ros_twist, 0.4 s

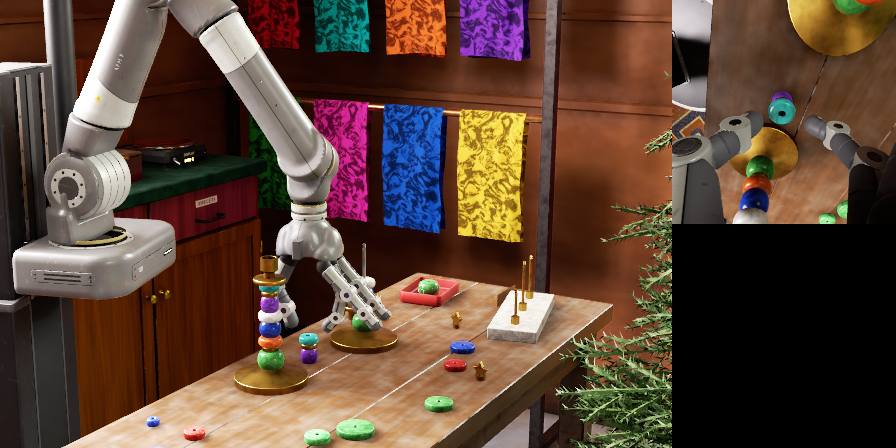R 467 -11 81, 0 0 -100, 100 -9 0, 43, tips 0 -34 176, 30 124 158, 0 32 178, -30 125 157. Camera 934 -1740 669, -23 95 -23, 97 24 0

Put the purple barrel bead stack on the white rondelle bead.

twist: {linear: {x: -0.006, y: 0.001, z: -0.105}, angular: {x: 0.00, y: 0.00, z: 0.00}}
gripper: {position: 0.043}
thumb: {thumb_x: 0.000, thumb_y: 0.004, thumb_z: 0.000}
index: {index_x: 0.000, index_y: 0.000, index_z: 0.000}
middle: {middle_x: 0.000, middle_y: 0.000, middle_z: 0.000}
ring: {ring_x: 0.000, ring_y: 0.000, ring_z: 0.000}
